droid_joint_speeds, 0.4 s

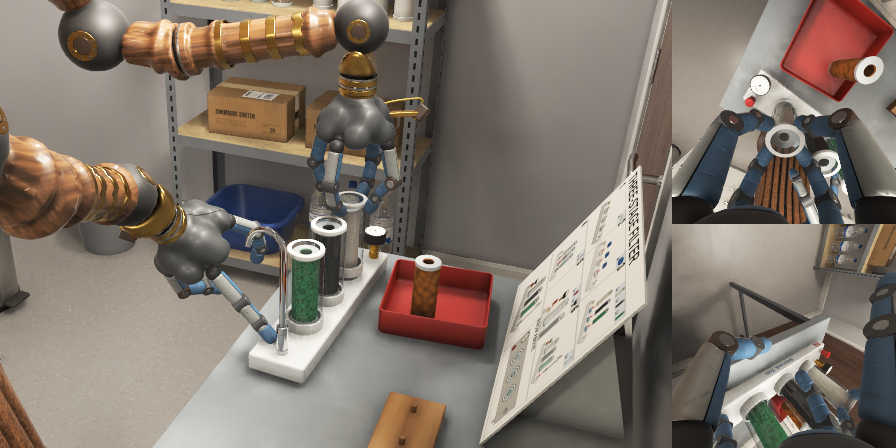R joints 29 40 -132 90 -13 -34 94, 420 181 926, 35 60 -72, 71 33 62, 56, tips 0 -38 179, 144 0 159, 0 38 179, -145 0 159. L joints 34 8 -32 95 5 -102 157, 590 284 1025, 0 0 -100, 93 -37 0, 47, tips 0 34 178, 32 1 178, 0 -33 177, -35 0 178. Torso joints 725. Camera 708 -838 1564, -11 88 -46, 99 15 4

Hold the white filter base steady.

[0.00, 0.00, 0.00, 0.00, 0.00, 0.00, 0.00, 0.71, 0.000, 0.000, 0.000, 0.000, 0.000, 0.000, 0.000, 0.000, 0.000, -0.014, 0.003, -0.014, 0.00, 0.00, 0.00, -0.02, 0.00, 0.02, 0.00, 0.83, 0.000, 0.000, 0.000, 0.000, 0.000, 0.000, 0.000, 0.000, 0.000, 0.000, 0.001, 0.002, 0.000]
